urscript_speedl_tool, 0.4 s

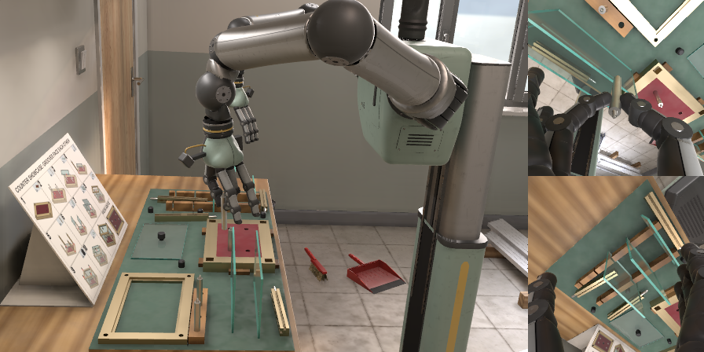R -78 435 1707, 0 100 0, 85 0 -53, 126, tips 0 -75 145, 23 74 147, 0 74 147, -23 74 147. L -63 424 1090, 8 99 7, -64 0 77, 6, tips 0 12 145, 23 -79 144, 0 -11 146, -23 -78 145. Base. Camera 656, 2 32 95, 100 -5 0

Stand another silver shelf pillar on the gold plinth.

speedl(in_tool([0.000, 0.000, 0.000, 0.00, 0.00, 0.00]), a=5) # right
rq_move(0) # right
set_thumb([0.000, 0.000, 0.000]) # right
set_index([0.000, 0.000, 0.000]) # right
set_middle([0.000, 0.000, 0.000]) # right
set_ring([0.000, 0.000, 0.000]) # right
speedl(in_tool([-0.195, 0.129, 0.024, -0.03, -0.15, -0.13]), a=5) # left
rq_move(255) # left
set_thumb([0.000, 0.000, 0.000]) # left
set_index([0.000, 0.000, 0.000]) # left
set_middle([0.000, 0.000, 0.000]) # left
set_ring([0.000, 0.000, 0.000]) # left
set_base([0.000, 0.000, 0.000])
